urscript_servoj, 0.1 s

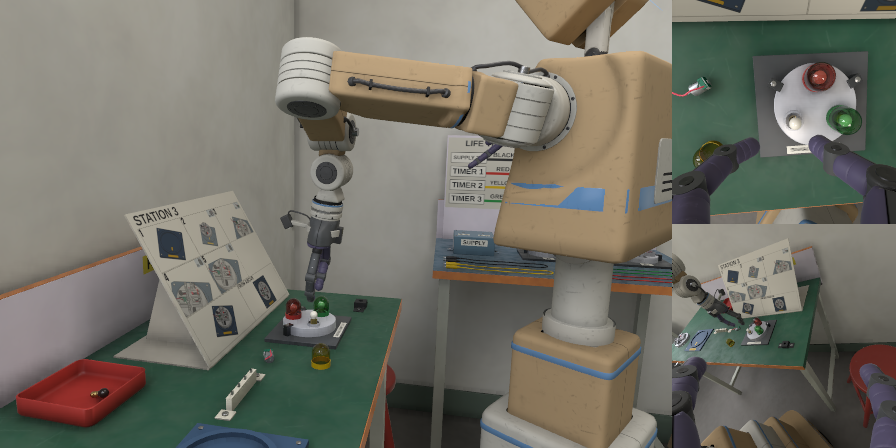R joints 48 74 -14 137 -59 19 -142, 349 -200 366, 38 78 -50, 67 -60 -44, 126, tips 0 -74 146, 0 74 147. L joints 106 54 -120 117 -67 -9 -86, 369 355 107, 15 3 -99, 55 -83 6, 41, tips 0 29 146, 0 -28 147. Torso joints 529. Base. Camera -322 958 395, 71 -68 -17, -69 -73 1
servoj([0.8403, 1.2836, -0.2362, 2.3939, -1.0376, 0.3314, -2.4707]) # right
rq_move(0) # right
set_thumb([0.000, -0.074, 0.146]) # right
set_index([0.000, 0.074, 0.147]) # right
servoj([1.8424, 0.9353, -2.0905, 2.0390, -1.1779, -0.1551, -1.4948]) # left
rq_move(173) # left
set_thumb([0.000, 0.029, 0.146]) # left
set_index([0.000, -0.028, 0.147]) # left
set_torso([0.529])
set_base([0.000, 0.000, 0.0000])

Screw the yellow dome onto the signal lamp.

servoj([0.8425, 1.2820, -0.2377, 2.3933, -1.0398, 0.3301, -2.4707]) # right
servoj([1.8777, 1.0300, -2.1216, 2.2124, -1.1995, -0.3031, -1.0501]) # left
set_index([0.000, -0.029, 0.146]) # left
set_base([0.000, 0.000, 0.0003])
